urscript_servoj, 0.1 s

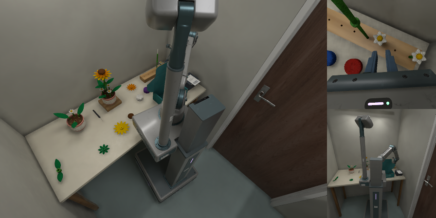R joints 45 56 6 83 40 44 -113, 598 -314 101, 40 34 -85, 66 -75 0, 18. Torso joints 601. Base. Camera -379 415 1019, 48 -38 -79, -54 -84 8
servoj([0.7858, 0.9856, 0.1097, 1.4419, 0.6908, 0.7677, -1.9641])
rq_move(213)
set_torso([0.601])
set_base([0.000, 0.000, 0.0000])

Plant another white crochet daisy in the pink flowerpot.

servoj([0.7835, 0.9902, 0.1130, 1.4435, 0.6927, 0.7598, -1.9658])
set_base([0.000, 0.000, 0.0001])
